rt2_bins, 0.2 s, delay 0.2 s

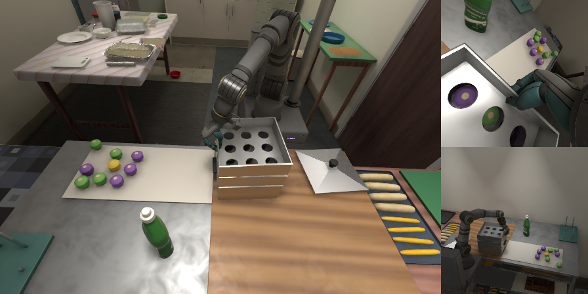R 392 -235 1053, -2 35 -94, 5 -94 -35, 0, tips 13 34 104, 20 44 106, 5 45 105. Base. Camera 864 -237 1554, -69 2 -73, -2 100 4

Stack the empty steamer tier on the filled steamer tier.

0 128 128 128 127 128 128 255 128 128 128 128 128 128 128 128 128 128 128 128
